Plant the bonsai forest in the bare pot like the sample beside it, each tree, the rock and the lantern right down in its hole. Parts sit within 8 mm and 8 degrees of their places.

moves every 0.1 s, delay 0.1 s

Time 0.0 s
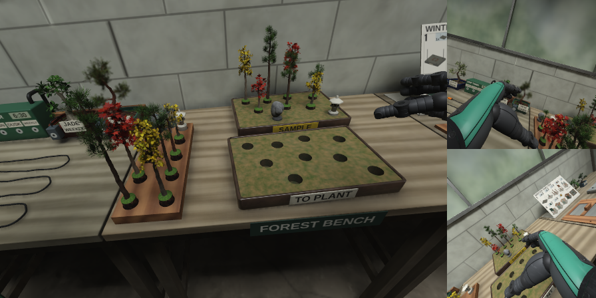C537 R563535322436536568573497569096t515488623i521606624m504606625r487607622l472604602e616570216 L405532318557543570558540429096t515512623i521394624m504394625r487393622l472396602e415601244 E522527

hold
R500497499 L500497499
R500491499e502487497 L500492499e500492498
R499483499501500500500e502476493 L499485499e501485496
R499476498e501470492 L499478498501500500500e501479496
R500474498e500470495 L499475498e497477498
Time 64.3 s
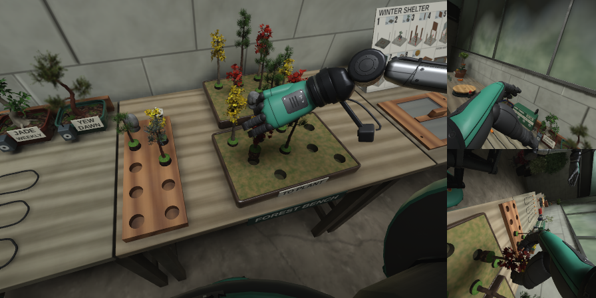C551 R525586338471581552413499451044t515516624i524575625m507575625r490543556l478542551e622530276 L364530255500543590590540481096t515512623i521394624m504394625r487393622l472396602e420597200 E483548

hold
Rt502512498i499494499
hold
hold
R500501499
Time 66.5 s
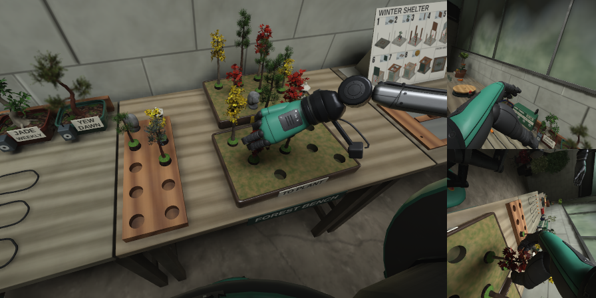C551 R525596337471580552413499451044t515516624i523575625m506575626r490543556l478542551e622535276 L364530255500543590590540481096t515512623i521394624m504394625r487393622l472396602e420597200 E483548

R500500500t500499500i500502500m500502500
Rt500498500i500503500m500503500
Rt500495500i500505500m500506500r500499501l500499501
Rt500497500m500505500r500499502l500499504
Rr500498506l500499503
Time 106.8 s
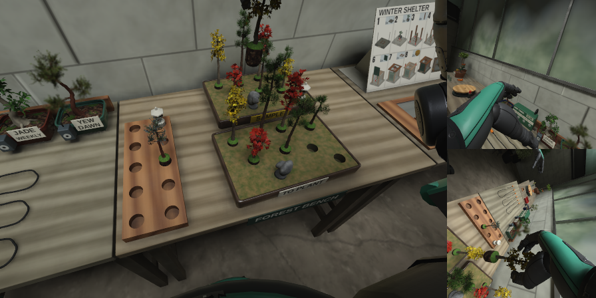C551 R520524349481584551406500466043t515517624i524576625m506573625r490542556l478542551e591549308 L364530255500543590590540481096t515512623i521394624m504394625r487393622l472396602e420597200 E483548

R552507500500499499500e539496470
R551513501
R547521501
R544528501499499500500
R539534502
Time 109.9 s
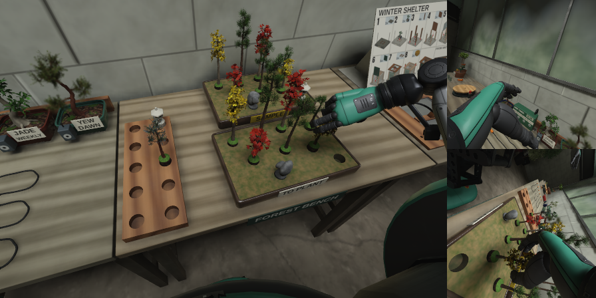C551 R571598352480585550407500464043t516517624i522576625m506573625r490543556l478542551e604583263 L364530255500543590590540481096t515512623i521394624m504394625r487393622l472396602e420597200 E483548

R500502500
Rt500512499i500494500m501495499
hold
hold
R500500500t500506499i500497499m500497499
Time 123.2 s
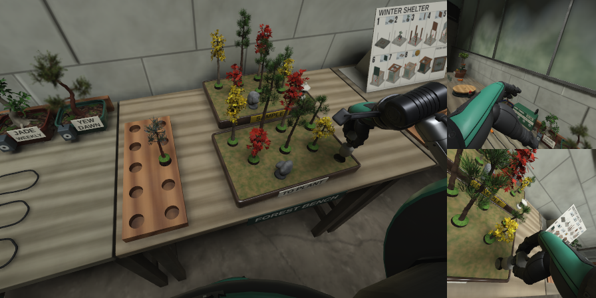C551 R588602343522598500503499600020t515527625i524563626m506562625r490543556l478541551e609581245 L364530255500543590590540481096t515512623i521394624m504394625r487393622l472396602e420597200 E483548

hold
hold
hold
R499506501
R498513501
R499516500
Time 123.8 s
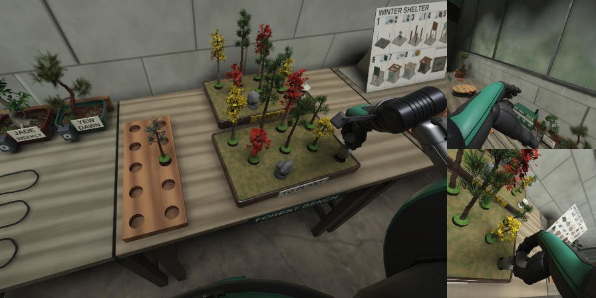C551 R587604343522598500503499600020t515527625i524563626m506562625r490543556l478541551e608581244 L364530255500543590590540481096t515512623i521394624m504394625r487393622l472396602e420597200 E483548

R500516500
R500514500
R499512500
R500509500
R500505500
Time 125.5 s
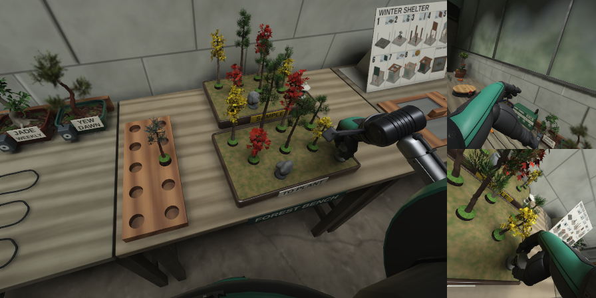C551 R587613343521598500503499600031t515522625i524569626m506567625r490543557l478541551e607583241 L364530255500543590590540481096t515512623i521394624m504394625r487393622l472396602e420597200 E483548

Rt500493500
Rr500499503l500500503
Ri500501500r500500502l500500502
Rr500500502l500500502
hold
Rr500500502
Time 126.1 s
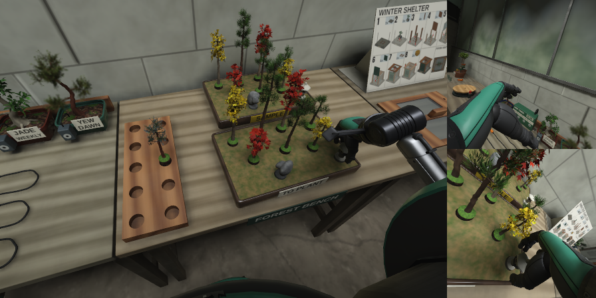C551 R587613343521598500503499600056t515511625i524582626m506582625r490540565l478539559e607583241 L364530255500543590590540481096t515512623i521394624m504394625r487393622l472396602e420597200 E483548

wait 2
R498493500
R497485500
R495478500
R494474501
R497474501
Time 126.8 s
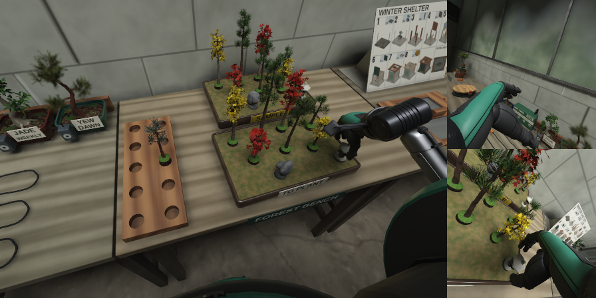C551 R586608343521598500503499600056t515511625i524582626m506582625r490540566l478540559e607583243 L364530255500543590590540481096t515512623i521394624m504394625r487393622l472396602e420597200 E483548

R502478502
R512482504
R521486506
R525492507
R526498507
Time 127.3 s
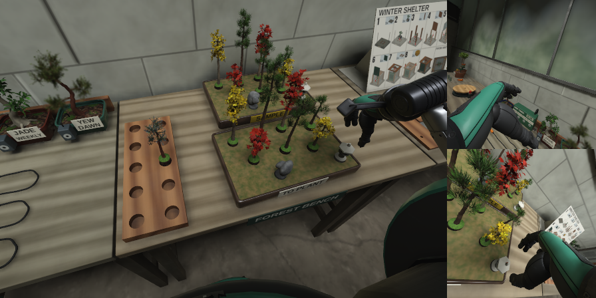C551 R590596345522598500503499600056t515511625i524582626m506582625r490540566l478540559e609581248 L364530255500543590590540481096t515512623i521394624m504394625r487393622l472396602e420597200 E483548

R520498506e505495501
R513495504e505495502
R506496502
R502498501
hold
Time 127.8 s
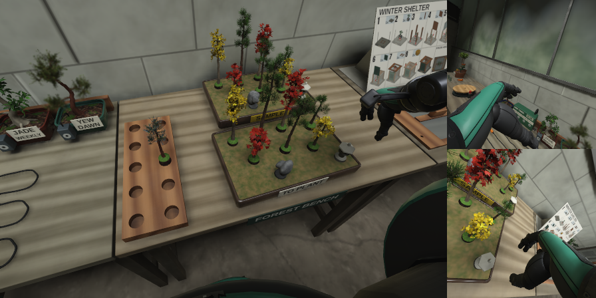C551 R599594348521598500503499600056t515511625i524582626m506582625r490540566l478540559e611579248 L364529254500543590590540481096t515512623i521394624m504394625r487393622l472396602e420597200 E483548

hold
hold
hold
hold
hold
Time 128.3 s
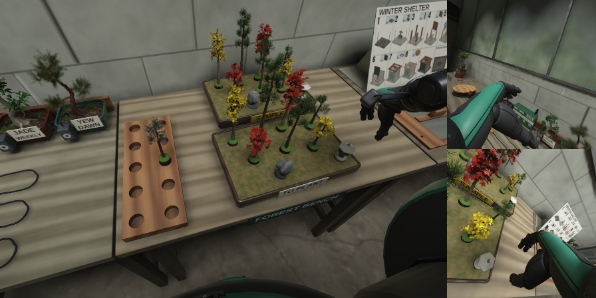C551 R599594348522598500503499600056t515511625i524582626m506582625r490540566l478540559e611579248 L364529254500543590590540481096t515512623i521394624m504394625r487393622l472396602e420597200 E483548

hold
hold
hold
hold
hold
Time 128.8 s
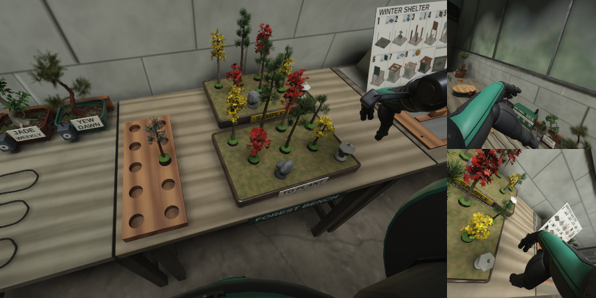C551 R599594348522598500503499600056t515511625i524582626m506582625r490540566l478540559e611579248 L364529254500543590590540481096t515512623i521394624m504394625r487393622l472396602e420597200 E483548

done
